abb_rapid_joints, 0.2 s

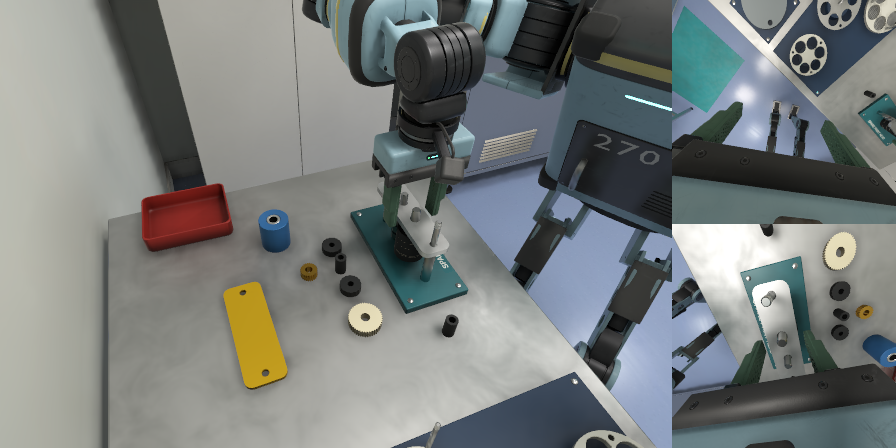R joints 139 55 -97 120 -77 91 4, 437 -242 88, 0 0 -100, 87 -50 0, 54. L joints 151 30 -95 95 -63 98 -114, 483 130 216, 0 0 -100, 0 -100 0, 110. Torso joints 364. Base. Camera 837 -53 491, -55 -44 -71, -63 77 1
T_ROB_R: MoveAbsJ [138.7,54.9,-97.2,119.8,-76.9,91.5,4.4], vmax, fine, tool0;
T_ROB_R: g_MoveTo 54.1;
T_ROB_L: MoveAbsJ [150.9,30.3,-95.1,95.0,-62.6,98.1,-114.5], vmax, fine, tool0;
T_ROB_L: g_MoveTo 110.0;
Set_torso [364.0];
Set_base [0.0,0.0,0.0];

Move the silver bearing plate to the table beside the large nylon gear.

T_ROB_R: g_MoveTo 14.1;
Set_base [0.1,0.1,0.0];
